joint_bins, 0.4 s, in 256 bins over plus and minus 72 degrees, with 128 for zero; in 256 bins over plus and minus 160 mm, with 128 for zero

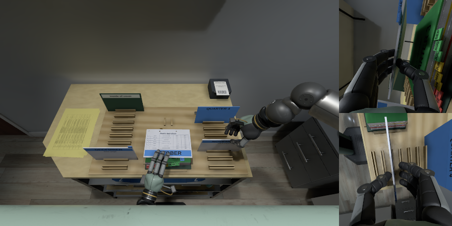R joints 40 67 -52 117 -72 -12 130, 433 -271 175, 11 29 -95, 99 -4 10, 16, tips 0 -18 145, 23 16 146, 0 16 146, -23 16 146. L joints -10 23 -74 88 64 22 24, 372 28 120, 95 -30 11, 10 -7 -99, 0, tips 0 8 144, 23 -6 146, 0 -7 146, -23 -7 146. Torso joints 898. Base. Head 0 55. Camera 125 -2 794, 57 0 -82, 0 -100 0

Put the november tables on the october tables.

128 128 128 128 128 128 128 33 128 128 128 128 128 128 128 128 128 128 128 128 128 127 129 123 127 130 132 0 128 128 128 128 128 128 128 128 128 128 128 128 128 128 128 128 128 128
